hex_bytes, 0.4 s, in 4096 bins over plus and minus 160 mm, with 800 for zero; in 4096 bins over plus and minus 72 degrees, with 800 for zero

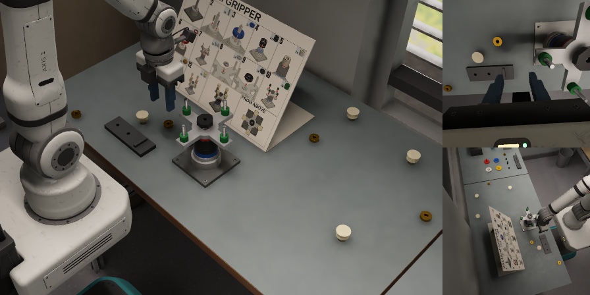R -142 920 1068, -1 100 -2, 72 -1 -69, 44. Base. Camera 1068, 0 71 70, 100 0 0

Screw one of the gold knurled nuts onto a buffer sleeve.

9CE63BB7B7FE80D6A998F800800800
